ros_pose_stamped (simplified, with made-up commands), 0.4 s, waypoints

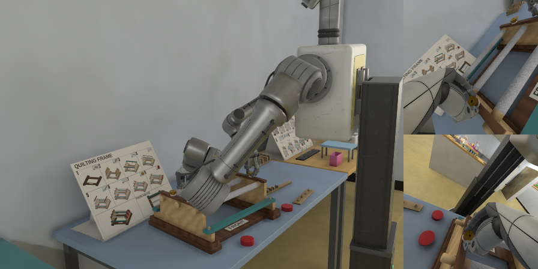R 423 -271 182, -1 -1 -100, -90 43 0, 20, tips 15 32 134, 26 68 135, 7 69 135, -11 45 63. L 527 93 181, 0 2 -100, -81 58 1, 20, tips 15 -31 134, 25 -68 135, 7 -67 135, -11 -44 63. Base. Camera -212 1291 739, 48 -85 -22, -87 -49 -3
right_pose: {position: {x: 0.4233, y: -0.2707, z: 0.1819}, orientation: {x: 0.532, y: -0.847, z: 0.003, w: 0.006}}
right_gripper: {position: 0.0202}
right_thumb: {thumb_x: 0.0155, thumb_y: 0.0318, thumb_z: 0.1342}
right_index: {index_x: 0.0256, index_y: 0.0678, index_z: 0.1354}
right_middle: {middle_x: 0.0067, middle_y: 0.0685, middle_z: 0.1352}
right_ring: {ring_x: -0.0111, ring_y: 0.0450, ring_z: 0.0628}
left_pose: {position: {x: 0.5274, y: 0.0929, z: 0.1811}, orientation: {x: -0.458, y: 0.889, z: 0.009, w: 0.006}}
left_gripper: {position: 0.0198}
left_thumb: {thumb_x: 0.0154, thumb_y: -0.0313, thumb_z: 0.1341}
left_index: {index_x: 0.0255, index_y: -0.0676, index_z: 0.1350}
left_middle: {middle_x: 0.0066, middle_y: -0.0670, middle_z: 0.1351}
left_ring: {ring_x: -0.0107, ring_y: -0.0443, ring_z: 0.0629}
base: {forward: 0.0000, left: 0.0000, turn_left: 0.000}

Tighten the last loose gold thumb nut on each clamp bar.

right_pose: {position: {x: 0.4236, y: -0.2727, z: 0.1821}, orientation: {x: 0.141, y: -0.990, z: 0.002, w: 0.004}}
right_gripper: {position: 0.0053}
right_thumb: {thumb_x: 0.0155, thumb_y: 0.0440, thumb_z: 0.1312}
right_index: {index_x: 0.0248, index_y: 0.0635, index_z: 0.1343}
right_middle: {middle_x: 0.0060, middle_y: 0.0631, middle_z: 0.1332}
right_ring: {ring_x: -0.0111, ring_y: 0.0464, ring_z: 0.0598}
left_pose: {position: {x: 0.5276, y: 0.0935, z: 0.1822}, orientation: {x: -0.052, y: 0.999, z: -0.002, w: 0.001}}
left_gripper: {position: 0.0052}
left_thumb: {thumb_x: 0.0154, thumb_y: -0.0432, thumb_z: 0.1311}
left_index: {index_x: 0.0250, index_y: -0.0624, index_z: 0.1342}
left_middle: {middle_x: 0.0060, middle_y: -0.0628, middle_z: 0.1332}
left_ring: {ring_x: -0.0107, ring_y: -0.0453, ring_z: 0.0608}
base: {forward: -0.0001, left: 0.0000, turn_left: 0.000}
